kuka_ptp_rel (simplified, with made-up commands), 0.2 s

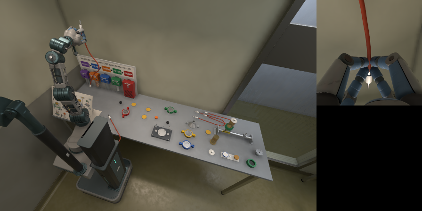R joints 73 -5 -13 50 24 57 -64, 169 -533 735, 17 -98 -11, 71 5 70, 10, tips 0 -13 157, 15 0 157, 0 15 156, -14 0 156. Torso joints 593. Base. Camera -623 354 1183, 13 -65 -75, -96 -27 6

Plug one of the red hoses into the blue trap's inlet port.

GRIP(0.0)
